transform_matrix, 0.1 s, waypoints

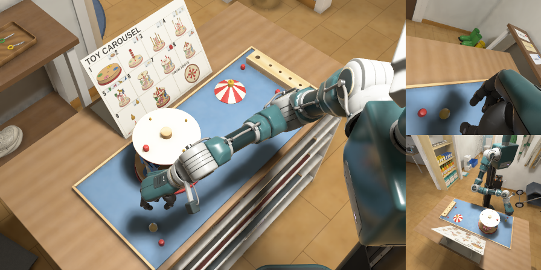R 496 -125 144, 2 -1 -100, 100 6 2, 16, tips 15 25 124, 15 69 125, 6 44 73, -10 40 66, -21 39 59. Base. Camera 392 365 1193, -1 -56 -83, -100 2 1
matrix: -0.056 0.998 0.016 0.496 0.998 0.056 -0.006 -0.125 -0.006 0.015 -1.000 0.144; gripper: 0.016; thumb: 0.015 0.025 0.124; index: 0.015 0.069 0.125; middle: 0.006 0.044 0.073; ring: -0.010 0.040 0.066; little: -0.021 0.039 0.059
base: 0.000 0.000 0.000

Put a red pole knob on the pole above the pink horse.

matrix: -0.094 0.996 -0.006 0.499 0.996 0.094 -0.002 -0.103 -0.001 -0.006 -1.000 0.099; gripper: 0.017; thumb: 0.015 0.024 0.124; middle: 0.006 0.043 0.074; ring: -0.010 0.041 0.066; little: -0.020 0.039 0.060
base: 0.000 0.000 0.001
